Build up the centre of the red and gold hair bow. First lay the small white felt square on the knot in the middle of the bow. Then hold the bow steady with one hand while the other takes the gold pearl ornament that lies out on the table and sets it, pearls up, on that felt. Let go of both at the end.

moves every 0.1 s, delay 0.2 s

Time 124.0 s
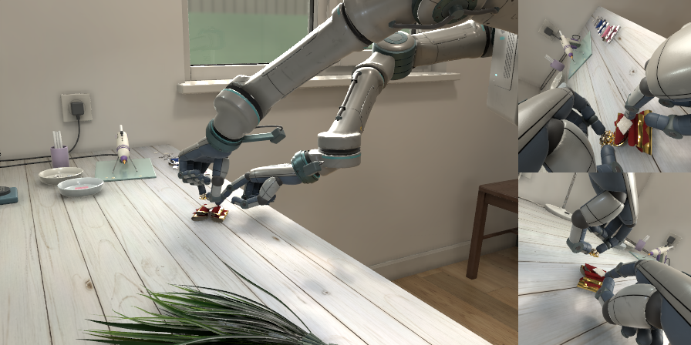C515 R494582474461592492416468543000t533578595i529612615m505529574r492526568l481528565e575507534 L472570470481598492551503414002t518469604i518437605m507467575r492471569l483469562e557482414

Ri499497500 L500500500
Ri499497501
Ri499498500 L500500500
Ri499499501 Lt499498498i501504498r500500498l501499500
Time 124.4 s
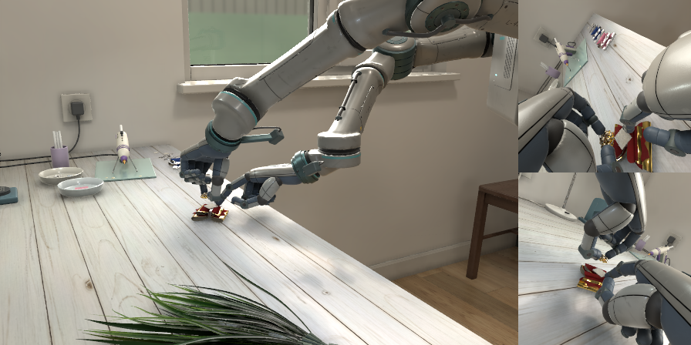C515 R494582474461592492416468543000t533578595i529610615m505529574r492526568l481528565e575507534 L472571473480598493548503412002t518469604i518437605m507467575r492471569l483469562e556484415

hold
hold
Ri500499501 L501503501
L501506502500500499500
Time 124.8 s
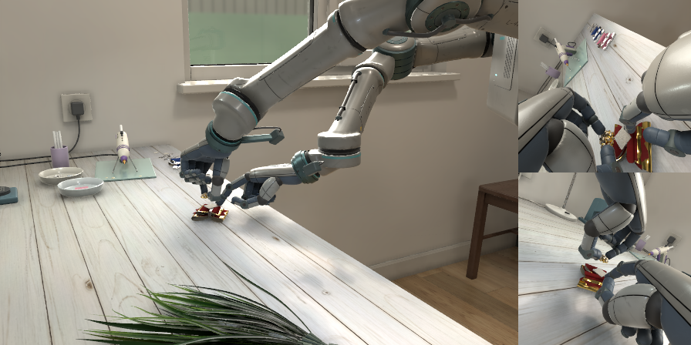C515 R494582474461592492416468543000t533578595i528609615m505529574r492526568l481528565e575507534 L472571473480598493548504412002t518468604i518437605m507467575r492471569l483469561e556484415

Ri500498501 L502508503499500498500
L502508503499500498500
Ri500499501 L502507502500500498500
L501506501
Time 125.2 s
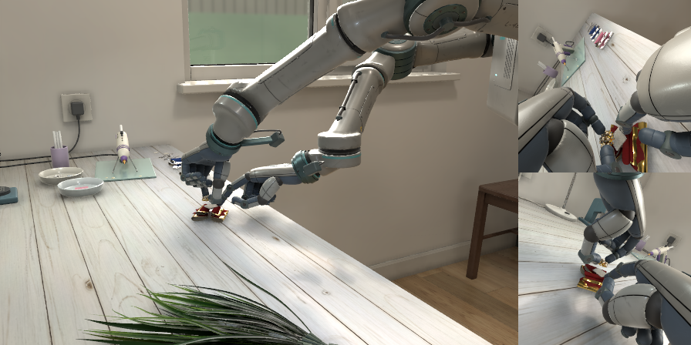C515 R494582474461592492416468543000t533578595i529609616m505529574r492526568l481528565e575507534 L473573474482598493548502412002t518468604i518437606m507467575r492470569l483469561e555485416

L500504500
Ri500501500 L500502500
L500501500
L500501500
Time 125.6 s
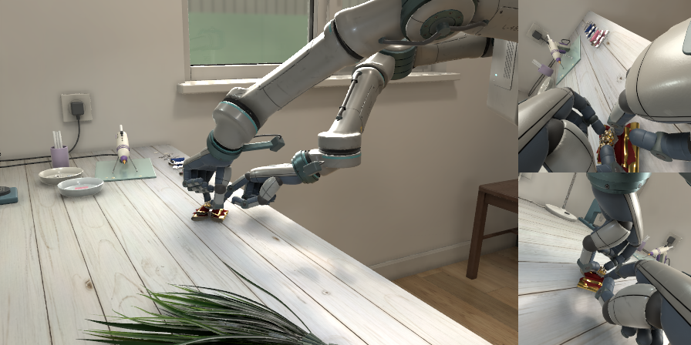C515 R494582474461592492416468543000t533578595i529609616m505529574r492526568l481528565e575507534 L474575475483598493548502412002t518468604i518437606m507467575r492470569l483469561e555486417

hold
hold
hold
L500501500
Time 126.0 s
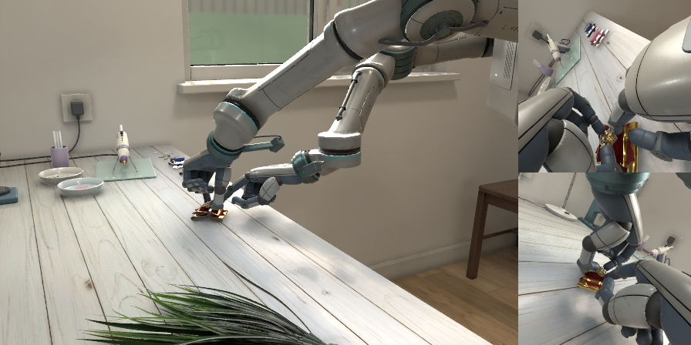C515 R494582474461592492416468543000t533578595i529610616m505529574r492526568l481528565e575507534 L474576475483598493548502412002t518468604i518437606m507467575r492470569l483469561e555486417

L500502501
hold
hold
Ri500500499
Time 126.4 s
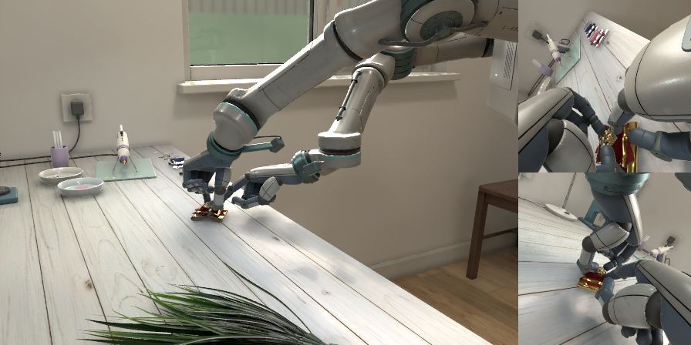C515 R494582474461592492416468543000t533578595i529610616m505529574r492526568l481528565e575507534 L474576475483598493548502412002t517468604i518437605m507467575r492470569l483469561e555487417

Lt500499499i500503498
Ri500501499 Lt500499500i500501500r500500499
Lt500501500i500499500r500500501l500500501
Ri500499500 Lt500504500i500497500r499500500l499500500
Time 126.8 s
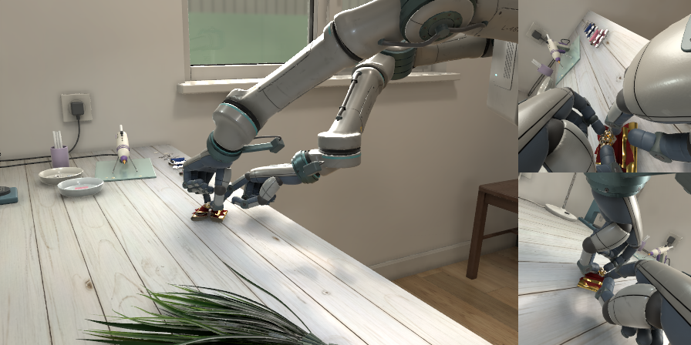C515 R494582474461592492416468543000t533578595i529610615m505529574r492526568l481528565e575507534 L474576475483598493548502412002t517468604i518437605m507467575r492470569l483469561e555487417

Ri500499500 Lt500505501i500496500r500500499l500500499
Lt500503500r500500499l501500500
Ri500499501 Lm500499504r500499503l500499502
Lm500498508r499499504l500499504
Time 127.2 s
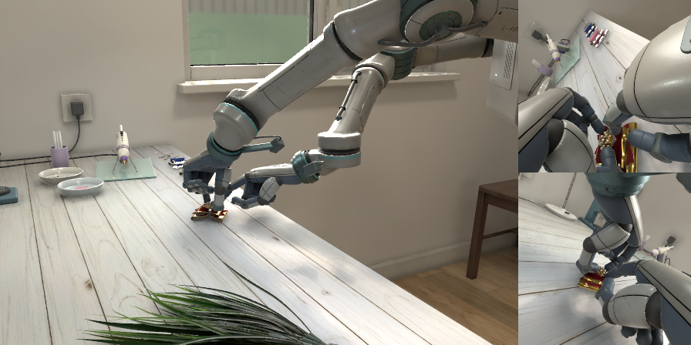C515 R494582474461592492416468543000t533578595i529610615m505529574r492526568l481528565e575507534 L474576475483598493548502412007t517472605i518433605m507467575r492470569l482469560e555487417

Lm499497508r499498505l500499507
Lm499498507r500499503l500500505
Lr500499503l500500503
Lm500499503r500500502l500499502
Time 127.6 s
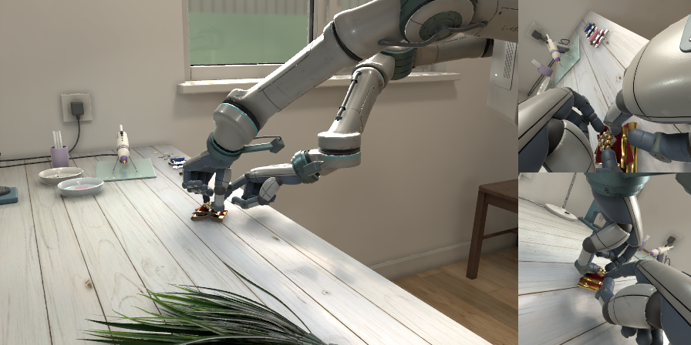C515 R494582474461592492416468543000t533578595i529610615m505529574r492526568l481528565e575507534 L474576475483598493548502412009t518473604i518432606m507465582r491469573l482468564e555487417

Ll500499502
Lr500500502l500499502
R500499500 L500498500
L500495500
R500498500 L499491500l500500501
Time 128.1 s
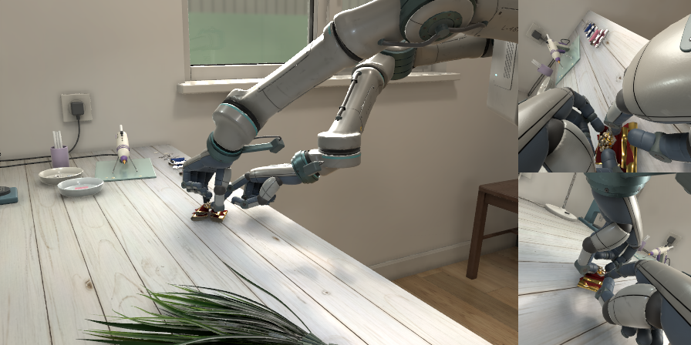C515 R494582474461592492416468543000t533578595i529610615m505529574r492526568l481528565e575507534 L474576475483598493548502412010t518473604i518432606m506464586r492469577l482467569e555486417

R500496500 L500487499l500500502
R501493500 L501482497l500500501
R504491500 L503476494t499505501i498494500l500500501
R511486504i500501500 L506472485t498515506i497484506
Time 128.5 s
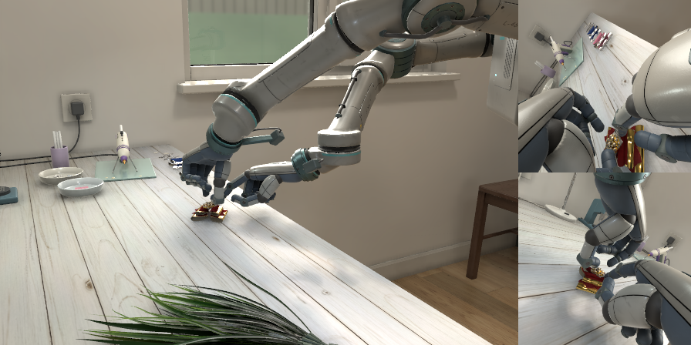C515 R494581474461592492416468543000t533578595i529610616m505529574r492526568l481528565e575506534 L474571474483598493548502412010t517473604i518432606m506464587r492468578l482467570e555484417

R518481508 L509471476t498514506
R525478514 L512474471t498511505
R531477518 L513478469t499504502e520492470
R532480520 L512483469
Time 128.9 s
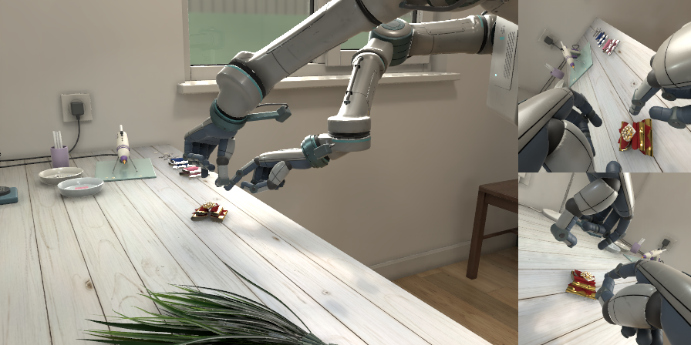C515 R500574477461592492416468543000t533578595i529611616m505529574r492526568l481528565e574499539 L477559467483598493548502413030t516486610i515418611m506464587r492468578l482467570e560476410

R529485518 L511486472
R522490515 L509490478
R516494511 L506494485
R509497506 L503497492
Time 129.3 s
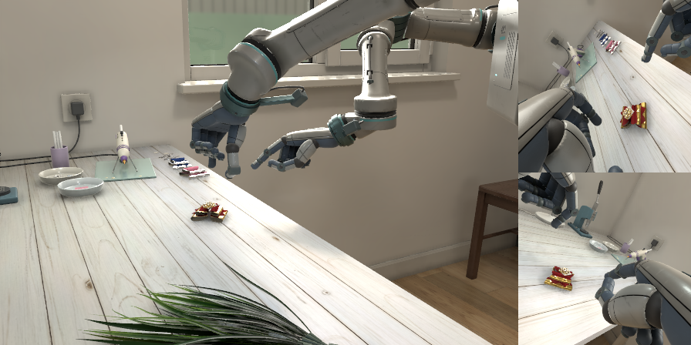C515 R513566485461592492416468543000t533578595i529611616m505529574r492526568l481528565e574487549 L482552454483598493548502413033t515488611i515416612m506464587r492468578l482467570e569474398

hold
hold
hold
hold
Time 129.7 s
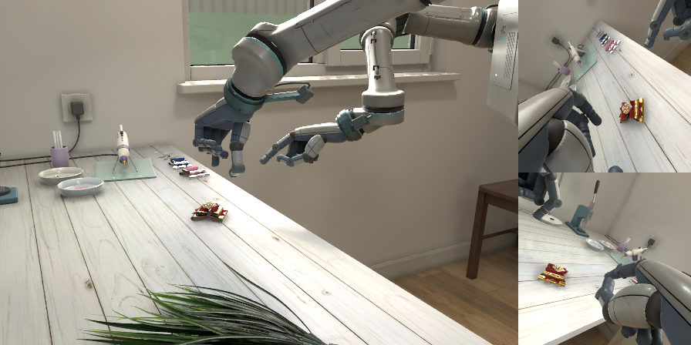C515 R516564487461592492416468543000t533578595i529611616m505529574r492526568l481528565e575484553 L483551451483598493548502412033t515488611i515416612m506464587r492468578l482467570e571473395

hold
hold
hold
R501500500
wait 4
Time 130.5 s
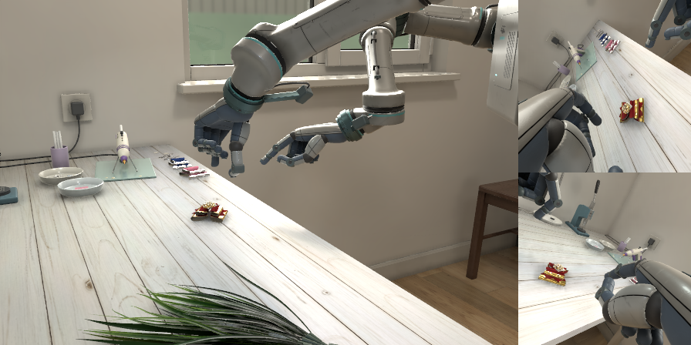C515 R517565487461592492416468543000t533578595i529611616m505529574r492526568l481528565e575484552 L483551451484598493548502412033t515488611i515416612m506464587r492468578l482467570e571473395

hold
hold
hold
hold
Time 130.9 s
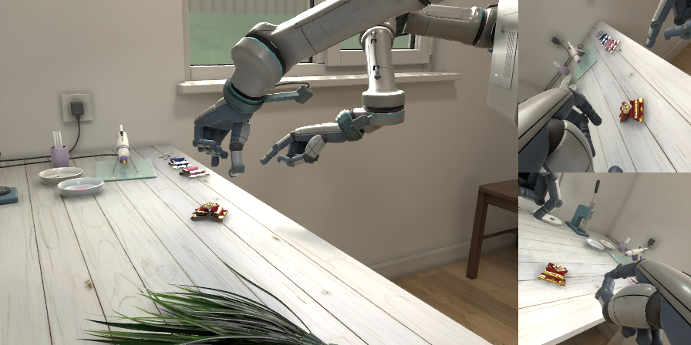C515 R517564487461592492416468543000t533578595i529611616m505529574r492526568l481528565e575484552 L483551451484598493548502412033t515488611i515416612m506464587r492468578l482467570e571473395

hold
hold
hold
hold
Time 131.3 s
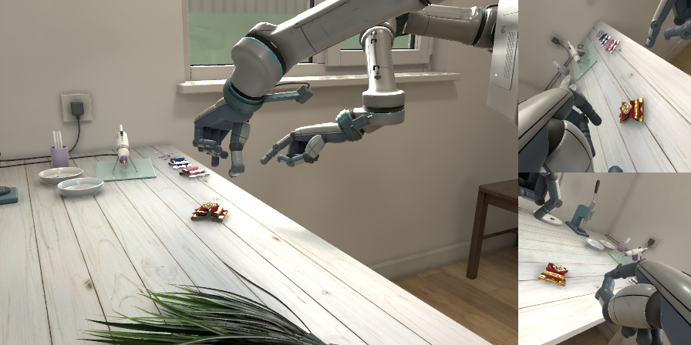C515 R517564487461592492416468543000t533578595i529611616m505529574r492526568l481528565e575484552 L483551451484598493548502412033t515488611i515416612m506464587r492468578l482467570e571473395

done
